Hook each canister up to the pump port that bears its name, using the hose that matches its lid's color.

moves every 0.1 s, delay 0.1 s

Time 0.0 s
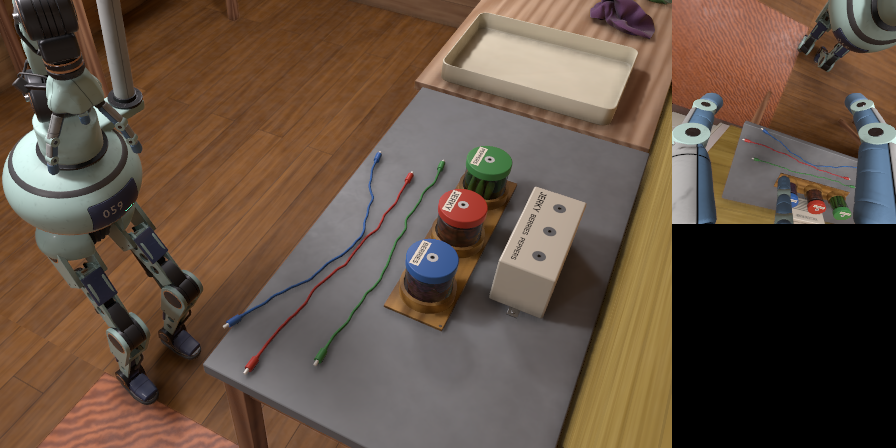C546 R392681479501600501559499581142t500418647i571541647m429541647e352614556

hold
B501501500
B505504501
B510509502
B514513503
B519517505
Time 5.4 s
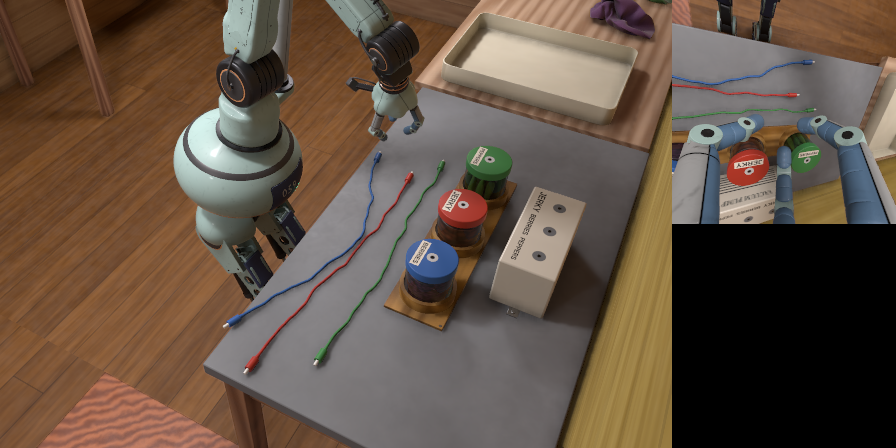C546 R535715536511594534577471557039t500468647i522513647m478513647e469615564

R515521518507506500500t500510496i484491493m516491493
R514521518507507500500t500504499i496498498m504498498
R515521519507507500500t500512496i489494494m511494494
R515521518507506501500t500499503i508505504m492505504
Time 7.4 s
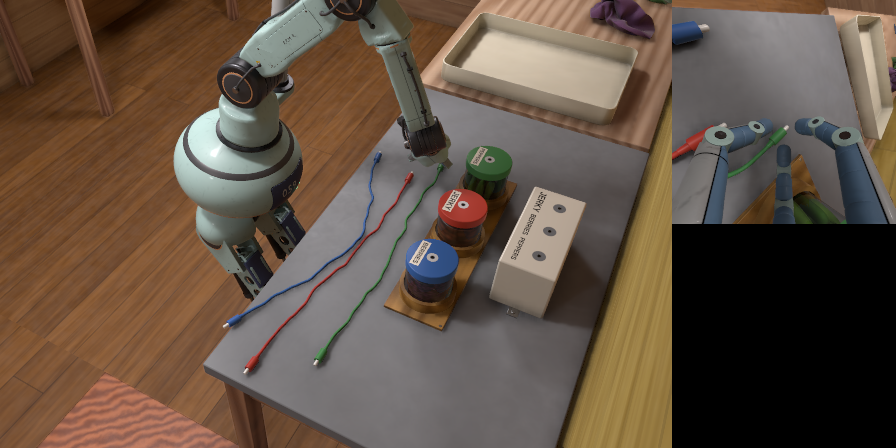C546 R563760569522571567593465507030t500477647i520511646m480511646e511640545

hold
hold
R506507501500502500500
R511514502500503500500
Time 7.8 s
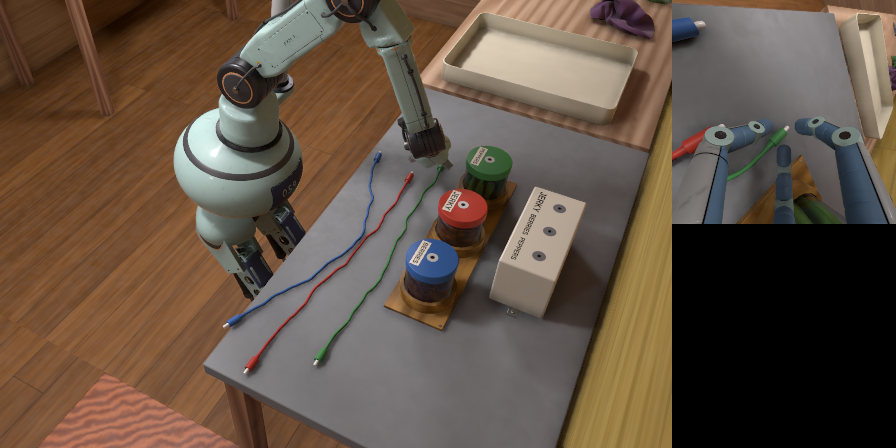C546 R564761570522571567593465506030t500477647i520511646m480511646e511641545

R512518502500503500500
R510518502500503500500
R506514501
R502508500
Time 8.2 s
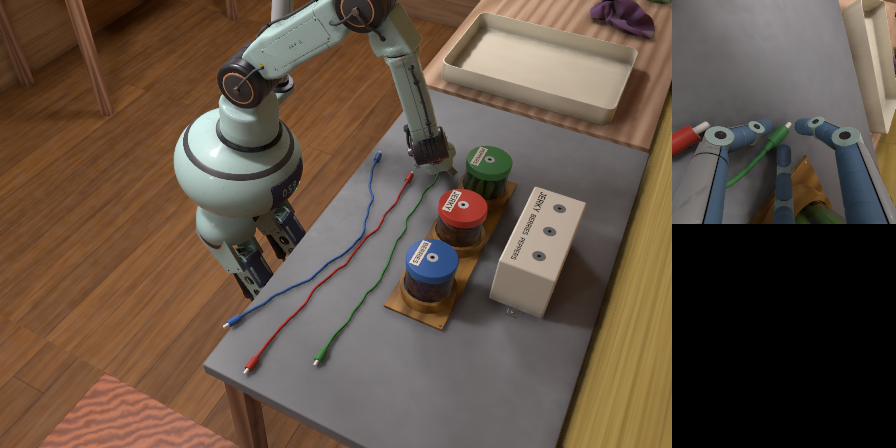C546 R569768571525571566594465502030t500477647i520511646m480511646e517646544

R501504500
R501504500
hold
Rt500497501
Rt500507501i493496500m507495501
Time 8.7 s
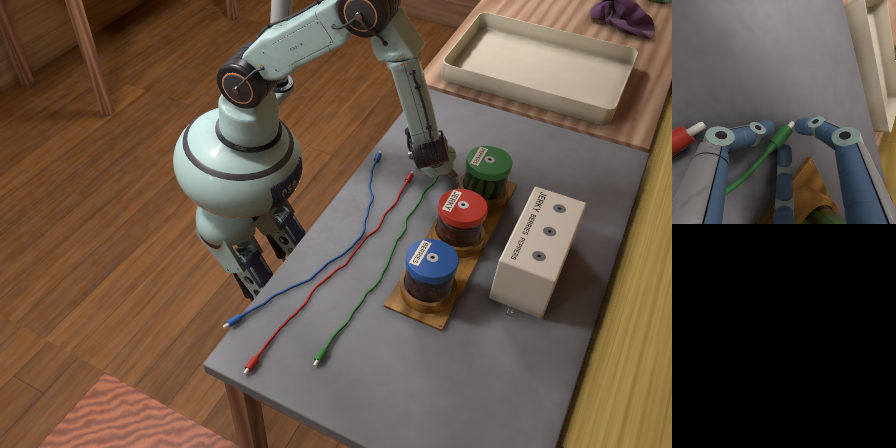C546 R569770571525571566594465502028t500479645i520511646m481512646e518648544

Rt500509502m509494499
Rt500507503m507495499
Rt500500503m501497500
Rt500497502
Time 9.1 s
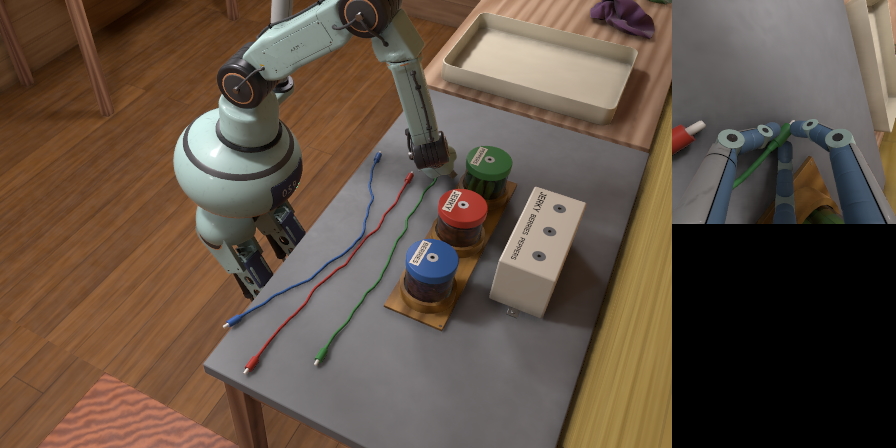C546 R569770570525571566594465502015t500487647i514508647m486510647e518648544

Rt500496502m502495499
Rt500495502
hold
Rt500495502m502497498
Rt500494503m502497499
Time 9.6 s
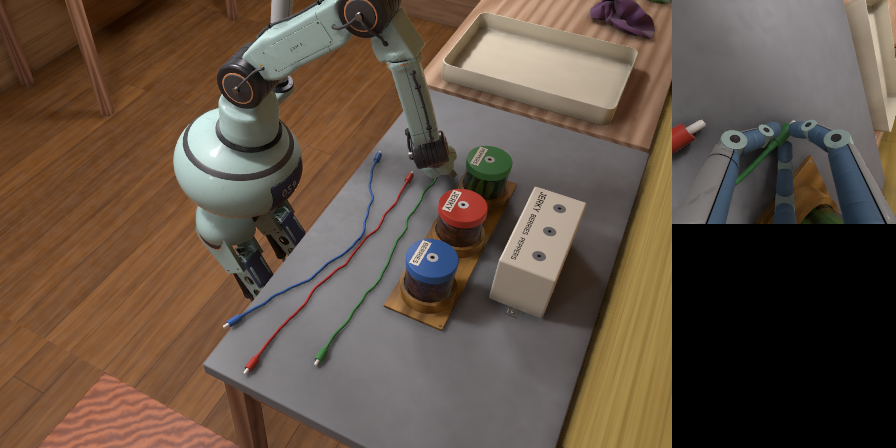C546 R569770570525571566594465502015t500487648i513507646m485510648e518648544

Rm502498499
Rt500493503
Rm502498499
Rm502499499
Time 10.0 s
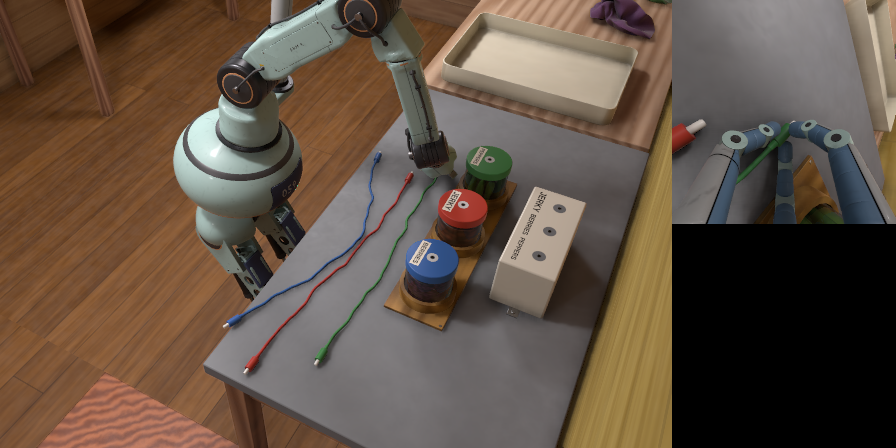C546 R569770570525571566594465502015t500487649i513507646m485511648e518648544

Rt500503499m508493498
Rm513489494
Rm512490494
Rt500502500m510490494
